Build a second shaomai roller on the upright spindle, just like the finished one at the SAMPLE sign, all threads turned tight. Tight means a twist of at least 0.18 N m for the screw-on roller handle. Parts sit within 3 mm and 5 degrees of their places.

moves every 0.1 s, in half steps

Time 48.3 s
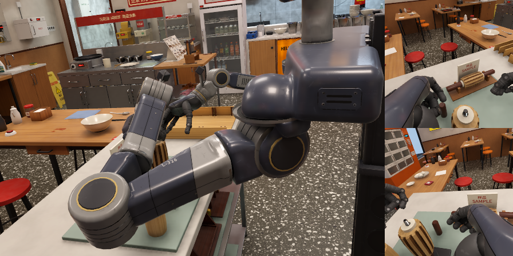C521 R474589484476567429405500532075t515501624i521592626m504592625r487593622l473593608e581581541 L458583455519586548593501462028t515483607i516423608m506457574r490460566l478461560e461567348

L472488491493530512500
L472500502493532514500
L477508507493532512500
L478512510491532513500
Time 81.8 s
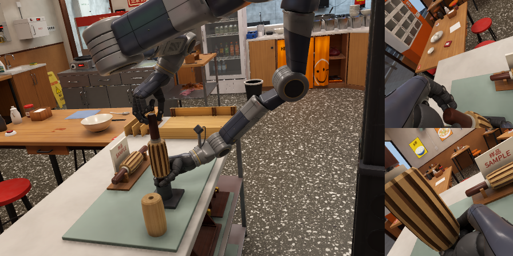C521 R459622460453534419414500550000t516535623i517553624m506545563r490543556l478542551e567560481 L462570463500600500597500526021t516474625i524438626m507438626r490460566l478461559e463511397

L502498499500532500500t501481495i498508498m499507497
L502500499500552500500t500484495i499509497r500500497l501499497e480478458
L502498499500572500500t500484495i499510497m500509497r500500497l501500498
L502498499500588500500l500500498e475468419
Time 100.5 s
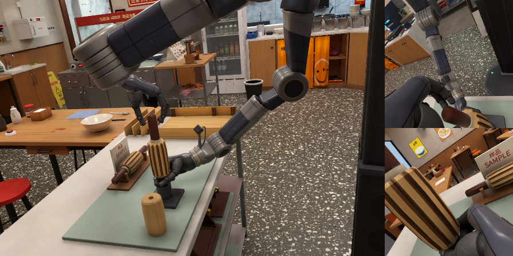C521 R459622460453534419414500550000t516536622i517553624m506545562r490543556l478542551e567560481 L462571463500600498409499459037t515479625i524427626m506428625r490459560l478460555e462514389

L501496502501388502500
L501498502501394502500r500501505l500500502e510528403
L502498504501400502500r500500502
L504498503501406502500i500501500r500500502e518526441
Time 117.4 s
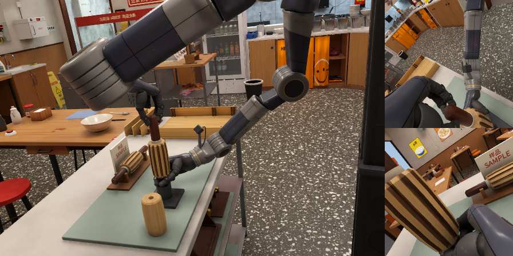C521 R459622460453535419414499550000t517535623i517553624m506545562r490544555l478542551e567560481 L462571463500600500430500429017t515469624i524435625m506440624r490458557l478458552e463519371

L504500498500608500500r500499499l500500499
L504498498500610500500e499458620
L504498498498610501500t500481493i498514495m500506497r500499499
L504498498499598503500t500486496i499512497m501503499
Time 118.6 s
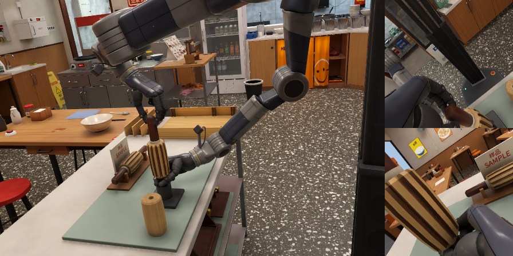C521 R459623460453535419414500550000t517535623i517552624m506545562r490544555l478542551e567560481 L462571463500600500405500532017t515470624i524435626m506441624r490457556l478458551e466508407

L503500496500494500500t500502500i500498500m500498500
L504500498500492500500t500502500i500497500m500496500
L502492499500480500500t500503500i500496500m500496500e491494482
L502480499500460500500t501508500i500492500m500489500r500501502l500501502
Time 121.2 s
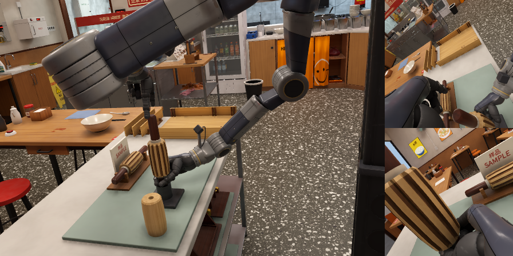C521 R459622460453534419414500550000t517536623i517553624m506545562r490543556l478542551e567560482 L462562463500600500501500400068t515509624i517397625m505456583r490460566l479461560e463514359

Lm501501494
Lm500500496
hold
hold
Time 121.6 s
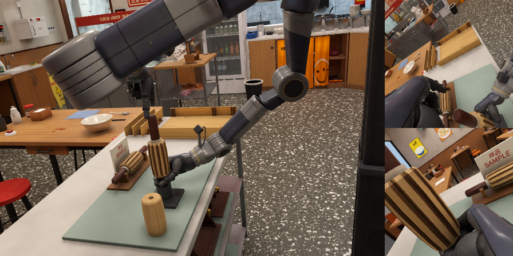C521 R459622460453534419414500550000t517536623i517553624m506545562r490543556l478542551e567560482 L462562463500600500501500400072t515512623i516395624m506456574r490460566l479461560e463514359

L502500499503494496500t500494502i499505502
L503502496507486492500t500483502i499517502
L501504493516474488500
L502506490525464482500t500488500i500511500
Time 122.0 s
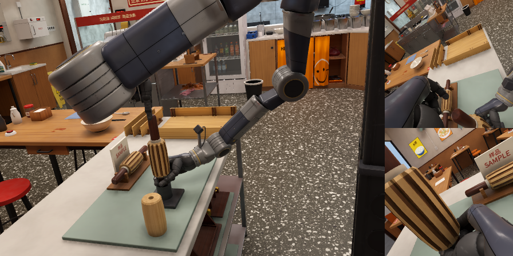C521 R459622460453534419414500550000t517536623i517553624m506545562r490543556l478542551e567560482 L462563462507599510516509402048t515497625i515411626m506456574r490460566l479461560e466519355

L501506488529456477500t500491499i500508499
L503508488530452475500t500489500i500510500
L505510487532450474500t500488500i500511500e585578460
L505510487532450474500t501493500i501505500
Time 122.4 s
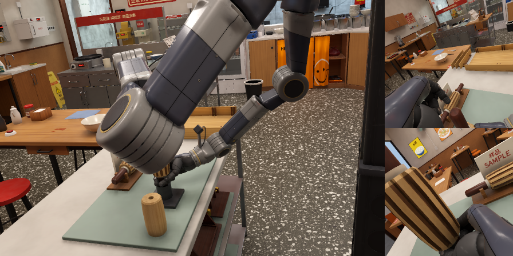C521 R459622460453534419414500550000t517536623i517553624m506545562r490543556l478542551e567560482 L462565460517591538553524419030t515484625i515423626m506456574r490460566l479461560e481535345

L506510489532450474500t501500500i500503500
L506510489532450474500t500502500
L506512489530452475500t500492499i501511498m500500499r500500499l500500499
L507512490530452475500t499497500i500501500m500500501r500500501l500499500e622546520
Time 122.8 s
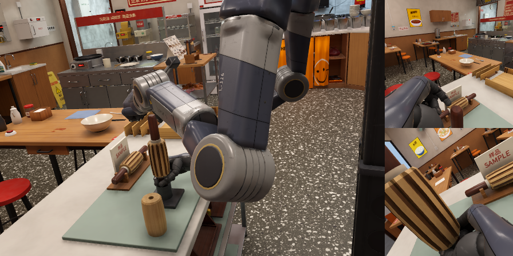C521 R459622460453534419414500550000t517536623i517553624m506545562r490543556l478542551e567560482 L463566458514575565584526452023t515481624i516429625m506457574r490460565l479461559e511552345

L507510490530452475500t500494499i500505499m501500500r500500499e595524510
L505512491530452475500t500502500i500495500m500500501r500500501l500500501e578512505
L506510495527458476500i500497500e558506506
L507508497522464481500e530500499
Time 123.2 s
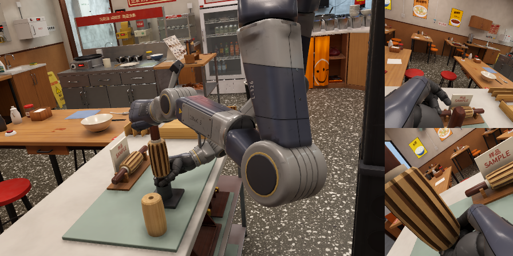C521 R459622460453534419414500550000t517536623i517553624m506545562r490543556l478542551e567560482 L463568458502559581597518484024t515481624i515426625m506457574r490460566l479461560e528556346

L507510497518468483500e506496493
L506512499520468482500e495498494
L504512505522464481500e493502503
L502512514519470484500e493508519
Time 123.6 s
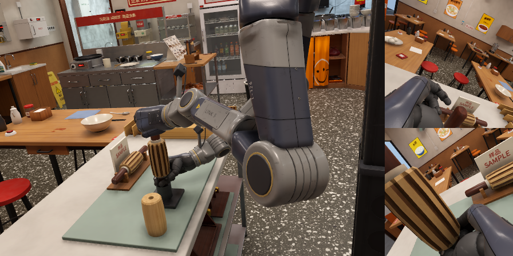C521 R459622460453534419414500550000t517536623i517553624m506545562r490543556l478542551e567560482 L464570458486545588599503514026t515481624i515425625m506457575r490460566l478461560e529556345

L499514527512484492500e494512529
L497516530505494497500e495512531
L496512524e497508526
L500506513e497504517
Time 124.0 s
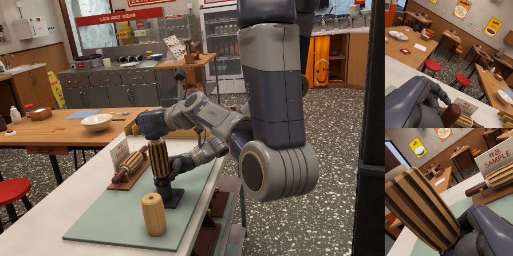C521 R459622460453534419414500550000t517536623i517553624m506545562r490543556l478542551e567560482 L462573464483542589598500519026t515481624i515425625m506457575r490460566l478461560e528558352

L503502505
hold
hold
Rt500517493i502489495 L501498502t500496500i500503500
R501498502t501524489i503482491 L499500503t500495500i500504500e495500504
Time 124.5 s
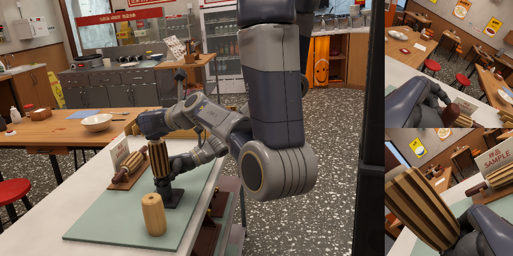C521 R459622460453534419414500550000t517536623i517552624m506545562r490543556l478542551e567560482 L462573465483542589598500519025t515481624i515425625m506457575r490460566l478461560e528558352

R500498500t501525488i503481491 L500502504e491500504
Ri503483492 L498502505t500496500i500504500e494502505
Rt501524489i502484493 L497502504t500497500e494502507
L497502504t500497500i500504500e494500505
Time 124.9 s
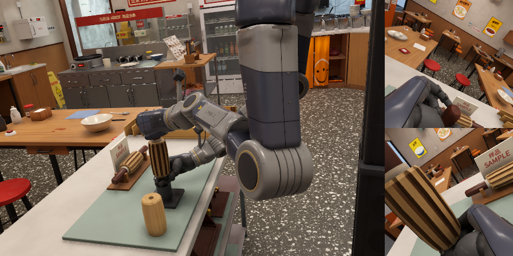C521 R459622460452534419414500551000t517536622i517551623m506546562r490543555l478542551e567560482 L461574466483542589598500518017t515475624i516430625m506457575r490460566l478461560e526558353

L499502503t500497500i500504500e494500505
L500502504t500497500e496502506
L498502505t499497500i499504500e497502508
L498500505t499496500i499504500e494502507
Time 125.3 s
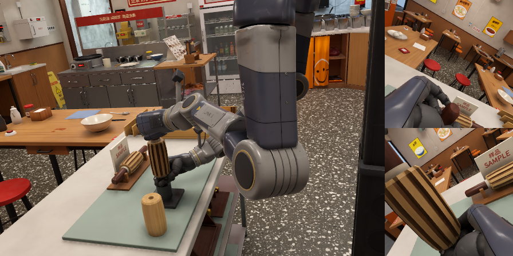C521 R459622460452534419414500551000t517536622i517551623m506546562r490544555l478542551e567560482 L461574467483542589598500518012t515472624i516434625m506457575r490460566l478461560e525559354

Rt500521491i503486494 L497500504t500496500i500504500e494500507
Rt500523490i503484493 L497502504t500496500i500505500e496500506
Rt500524489i502483492 L499502503t500501500i500505500
L499502503i500505500
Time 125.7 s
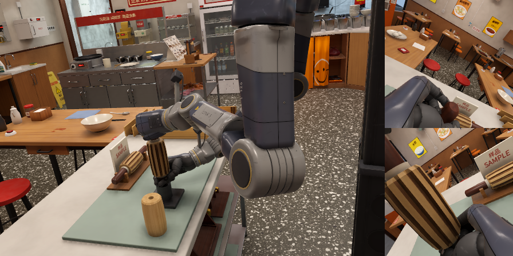C521 R459622460453534419414500551000t517537622i518551623m506546561r490544555l478542551e566560482 L460575468483542589598500518007t515470625i515439625m506457574r490460566l478461560e524559355

Li501505500
Rt501522491i503486494 Li501505500
Rt500516494i502491497 L503500501500508500500i501505500
L503500501500518500500t501494499i501505499
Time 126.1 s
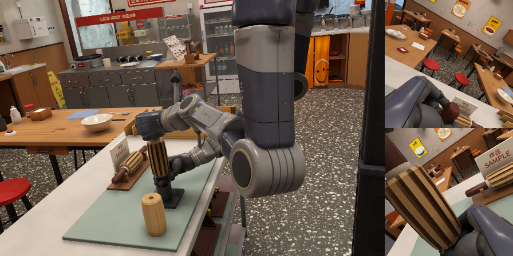C521 R459622460453534419414500550000t517536622i519551624m506546561r490544556l478542551e566560482 L460575468485542590599500516007t515472625i516444626m506457574r490460566l478461560e524559355

Rt500519492i500488495 L504500498498530501500t502483495i502513494m500500497r500500497l500500498
Rt500522490i501484492 L504500498500542500500t502474491i503521489l501500497
Rt500519492i501486494 L503500501500548500500t502471488i504523487m500500497r500500497
Rt501522491i501485493 L501496502500552500500t501471489m500500497r500500497l501499497
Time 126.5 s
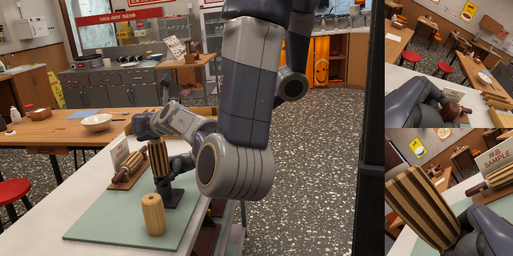C521 R459622460453534419414500551000t517536622i520550623m506546561r490544555l478542551e567560482 L461576469512543590599500487000t517467623i519451623m506456569r490460564l479461557e507552346

Rt501525489i500484492 L501494502500554500500i502518491m500500497r500500497
Rt501522491i503486494 L503494501500554500500t500474490m500500497r500500497l501500498
Rt501523490i503485493 L504494500500554500500m501499498r500500497l500500498
Rt501524489i502484493 L504494500500554500500m501500498l500500498e405406538
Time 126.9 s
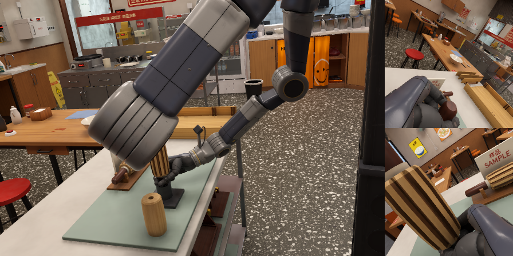C521 R459622460452535419414500551000t518536622i519550623m506546561r490544555l478542551e567560481 L463576469546543578586500449000t517465623i517452622m506455564r490460560l479460555e477529344

L503494501500552500500t500476490r500499497l500500498
L504496498500552500500
L504496498500550500500m500501500l500499498
L505494497498546501500
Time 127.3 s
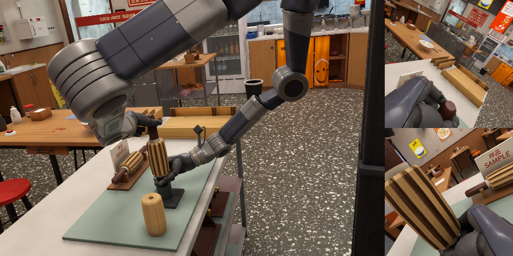C521 R459622460452535419414499551000t518537622i517551623m506545560r490544555l478542551e567560481 L464576468572542555561500421000t517464623i517452622m507454562r490459557l479460552e465517356

L505494497498542501500r499499499
L504494498500540500500
L504494498500536500500
L504496500498530501500r500498499l500499499
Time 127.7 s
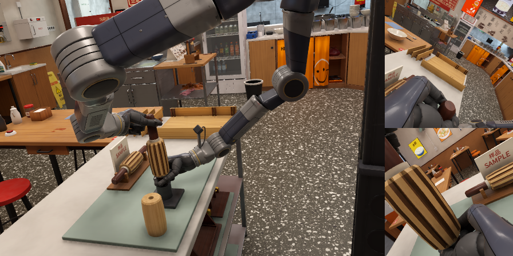C521 R459622460452535419414499551000t519537622i517551623m506545560r490544555l478542551e567560481 L465575467584542535538500408000t517464623i518452622m507454561r490458557l478459551e461514369

Rt498524489i503484492 L504496498499524503500
L504496498501520502500
L504496498500516500500
L504496498498510501500
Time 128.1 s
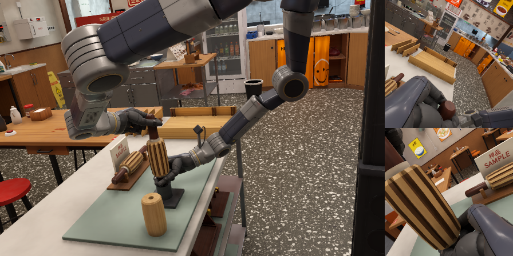C521 R459622460452535419414499551000t519537622i518550623m506545560r490544555l478542551e567560481 L465575467589542520522500403000t517464623i517452622m507454560r490457556l478458550e461514378

hold
L502496499501504502500
hold
L502496499
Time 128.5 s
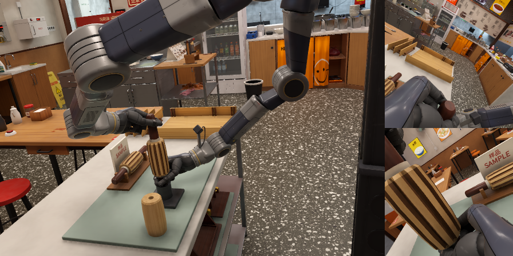C521 R459622460452535419414500551000t519537622i518550623m506545560r490544555l478542551e567560481 L465575466589542517519500402000t517464623i517452622m507454560r490457556l478458550e461514380

Lt499482493i502513494
L501496497t500494498i501505498m500500501
L498494496t500501500i499499500
L496494497t500502500i498498500
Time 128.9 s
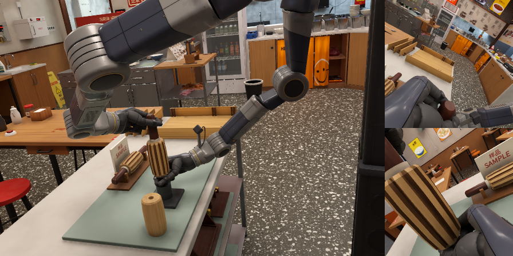C521 R459622460452535419414500551000t518537622i518550623m506546561r490544555l478542551e567560481 L465575466589542517519500402000t517465623i518450623m506454560r490457556l478458550e461514379

L496494497t500503500i499498500
L498496496t500503500i500497500
L498498496t499514501i499482501m500500504r500502504l500502504
L496498495t498514501i498474501m500501505r500501503l500501503
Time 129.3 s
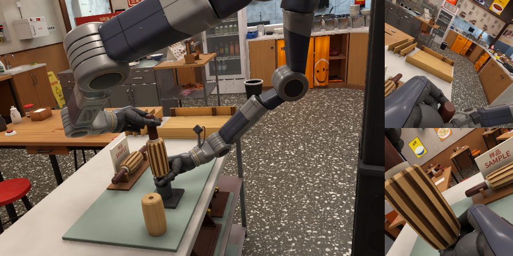C521 R459623460453535419414500551000t518537622i518550623m506546561r490544555l478542551e567560482 L464574466589542517518500402007t517471623i517443624m507454562r490457557l478459551e461513380

L496496495i498475500m500501506r500502507l501502506
Rt497521491i501488495 L496496497i499490501m500502508r500501504l501501503
Rt497518493i501492497 L498496496i500500501m500501507r500500504l500500502
Rt497520491i501489495 L498496496i500504501m500500505r500500502l500500502
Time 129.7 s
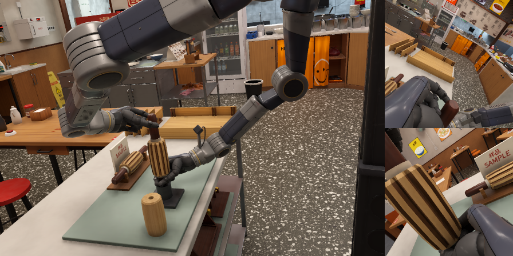C521 R459623460452534419414500551000t518536622i517551623m506546561r490544555l478542551e567560482 L463574465589542517518500402027t515482624i515422625m507457572r490459563l478460556e460513379

Rt497518493i502490496 L498496496500496500500r500500502
Rt497521491i502487494 L498496496500482500500m500500501r500500502
Rt497518493i502490496 L502498495500466500500r500500502l501500502
Rt497521492i502487495 L503500492500450500500r500501501
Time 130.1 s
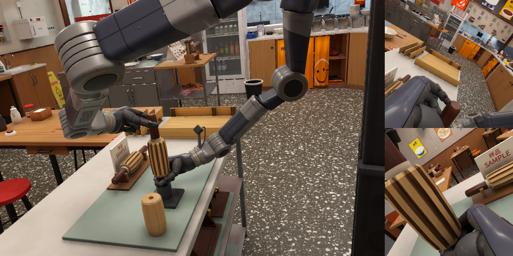C521 R459623460452534419414500550000t518537622i517551623m506546561r490544555l478542551e567560482 L462573465586542528531500405027t515482624i515424625m507456574r490459565l478461558e460512371

Rt498523490i503485493 L505500491500438500500
Rt498525489i503483492 L507498492500434500500
Rt497518493i502490496 L508498494500434500500
Rt497516494i501492497 L506500495500434500500
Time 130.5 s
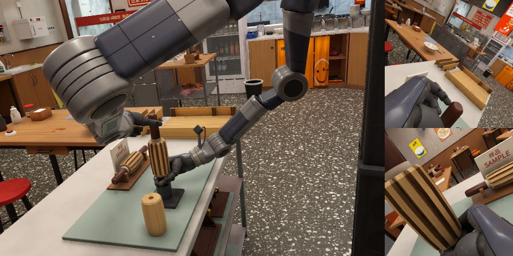C521 R459623460452534419414500551000t517536622i518550623m506546561r490544555l478542551e567560482 L462573465563542565572500431026t515482624i515425625m507456574r490460566l479461560e468518347

Rt497518493i501491496 L507500497501434502500
Rt497517493i501491496 L509500496498434501500
Rt498519493i502489496 L509502496498434501500
Rt497517493i501491496 L510502498498434501500e668620529
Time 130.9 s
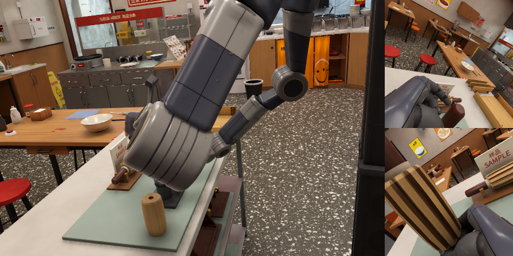C521 R459623460452534419414500551000t517536622i517551623m506546561r490544555l478542551e567560482 L461574464524542588597500474026t515482624i515425625m507456574r490460566l479461560e496542338

Rt498518493i502490496 L511502499498436501500e656594555
Rt497517493 L507500501500444500500e617560560
Ri502491496 L506498504500458500500e559530550
R500498500 L505500502501478502500
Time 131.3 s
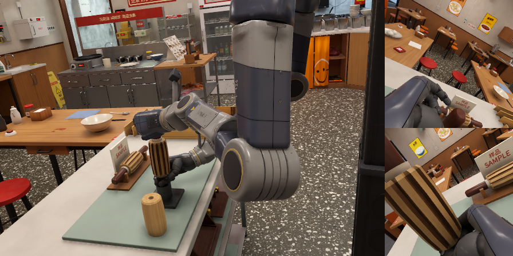C521 R459622460453534419414500550000t517536622i518551623m506546561r490544556l478542551e566560482 L461573464486542590599500516027t515482624i515425625m507456574r490460566l479461560e521556350

Rt498520492i501489495
Rt499522490i501487494 L501502497500498500500
Rt499525489i502484493
hold
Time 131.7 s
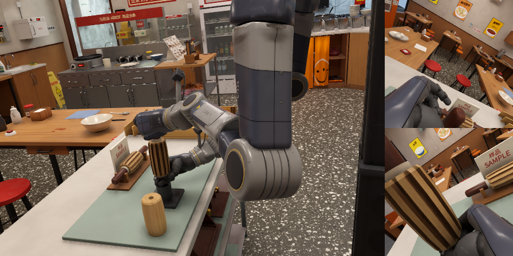C521 R459622460452534419414500550000t517537622i517550623m506546561r490544555l478542551e566560482 L461573464482542589598500519027t515482624i515425625m507456574r490460566l479461560e522557351

hold
Ri503484492
L503500501t500496500i500505500
R500498500 L502500504
R499498498 L501500506i500505500
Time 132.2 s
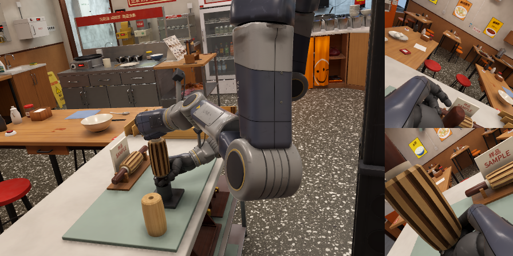C521 R459622460452534419414500551000t517536622i518550623m506546561r490544555l478542551e566560482 L461573465483542589598500519022t515479624i515429625m507456574r490460566l479461560e522557351

L502502508t500502500i500505500
L501502506i500505500
Ri502486494 L501502506i500505500
L501502506i500505500
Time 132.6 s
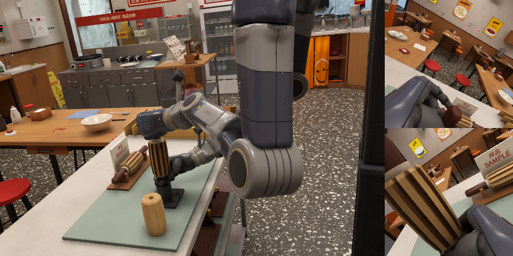C521 R459622460452534419414500551000t517536622i517550623m506546561r490544555l478542551e566560482 L461574467483542589598500519021t515481624i515434625m507456574r490460566l479461560e523558353

L501502506i500505500
Ri503484493 L501502506i501505500
L502502508i501505500
L500502509i501505500
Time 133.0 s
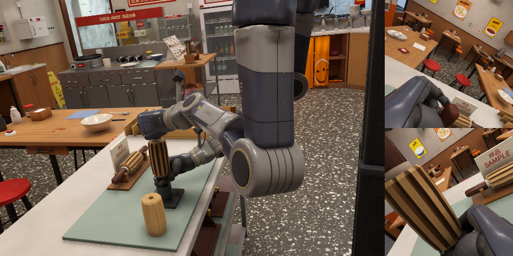C521 R459622460452534419414500551000t517536622i517551623m506546561r490544555l478542551e566560482 L461575469483542589598500519018t515482624i516440626m507456574r490460566l479461560e524559356

L499500507i500505500
L501502506i500505500
L503502507i500505500
L503502507t500499501i501505500
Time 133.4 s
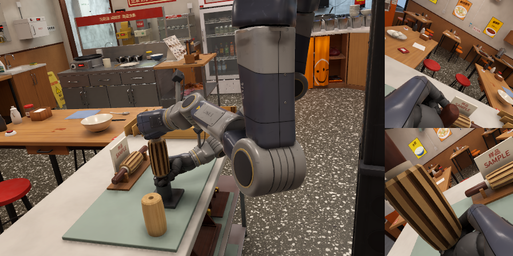C521 R459622460452534419414500551000t517536622i517551623m506546561r490544555l478542551e566560482 L460575470483542589598500519016t515482624i516446626m507456572r490460566l479461560e525559357

R500498496 Lt500490499i501508497l500500499
L504500505500506500500t501480496i503517492m500500499r500500497l500500497
L504500505500514500500t502472492i505525486m500500497
L506500504500526500500t502476492i505522487m500500497r500500497l501500497
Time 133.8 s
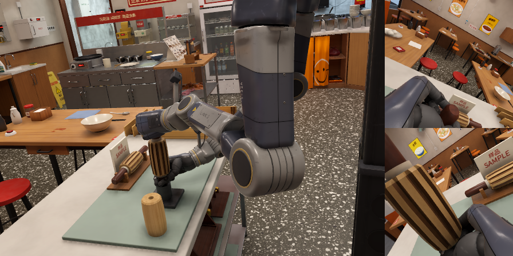C521 R459622460452534419414500551000t517536622i517550623m506546561r490544555l478542551e566560482 L460575470487542590599500515001t516471623i518455622m507456570r490460563l479461557e524559357

L508500503500538500500t502476492i504520489m500500497r500500497l501499498
L507498501500546500500i503517491m500500497l501499498
R500498496 L505498502500550500500m500500497r500500497l500500498
L503494505501552502500t500481494i503515493m500500498l500500498
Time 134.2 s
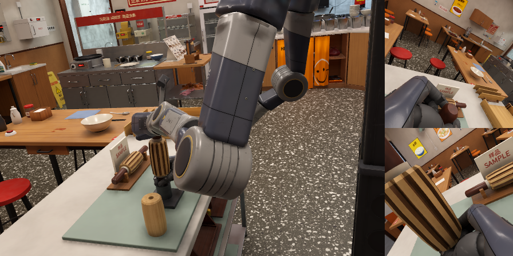C521 R459622460452534419414500551000t517536622i517550623m506546561r490544555l478542551e566560482 L462576471517543589598500482000t518469622i518457622m506455564r490460560l479460555e503550346

L502494504501554502500t499487497i502510496m500500499r500499497l500500498
L503494501500554500500t499484495i502513493l500499498
L504494498500552500500t499481494i503516491r500499498l500499498
L504494498500552500500t499478492i504518489r500499498e411408546
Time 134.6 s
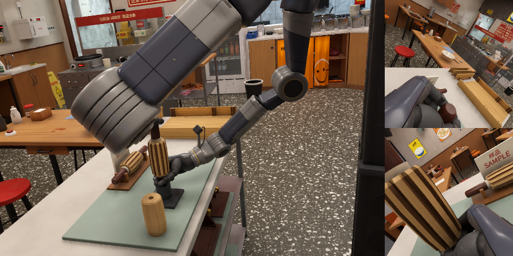C521 R459622460452534419414500551000t517536622i517550623m506546560r490544555l478542551e567560481 L464576471553542573581500441000t518469623i518457622m506454560r490459557l478459552e474528347

L504494498500552500500t499478492l500499499
L504496498500550500500i503516491r499499499
L504496498500548500500r499498499
L504496498498546501500
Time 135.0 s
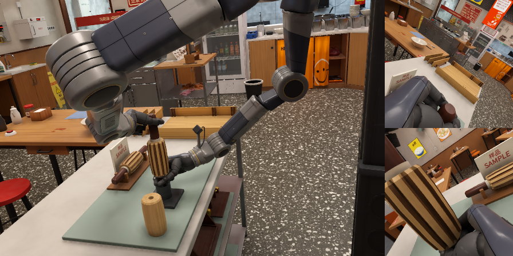C521 R459622460452535419414500551000t517536622i517550623m506546560r490544555l478542551e567560481 L465576470574542553558500419000t518469622i518457622m506454560r490458556l478458551e463515360

L505496497498542501500
L505496497500538500500
L505494497500534500500
L505496497500530500500
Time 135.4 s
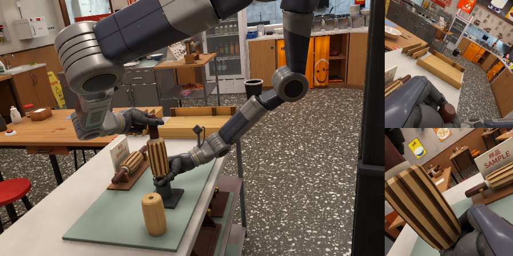C521 R459622460452535419414500551000t517537622i517551624m506545560r490544555l478542551e567560481 L466576469586542530533500406000t518469622i518457622m506454560r490457556l478458551e460512373

Ri503483492 L504496498501524502500
L504496498501518502500
L504496498500512500500
L503496496498508501500
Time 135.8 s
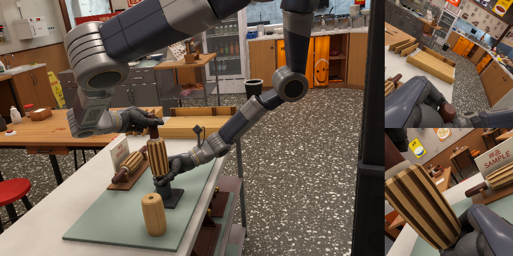C521 R459622460452535419414500551000t518537622i518550623m506546560r490544555l478542551e567560481 L466575469589542519521500402000t518469622i518457622m506454559r490457556l478458551e460513380

hold
hold
Lt497478492
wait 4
L501494497
hold
hold
L501494497t497484494i502512493m500500502
L498494496t499494499i501504498m500500501
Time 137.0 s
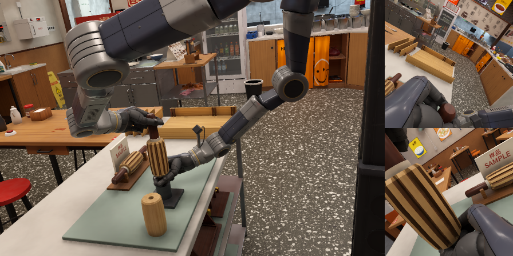C521 R459622460452535419414500551000t518537622i518550623m506546559r490544555l478542551e567560481 L466575469589542518520499402000t518469622i518457622m506454560r490457556l478458551e460513381

L497494495t500501500i500499500
L497492495501502502500t500502500i499498500
L496492495t500502500i499497500
L496496495t500503500i499497500
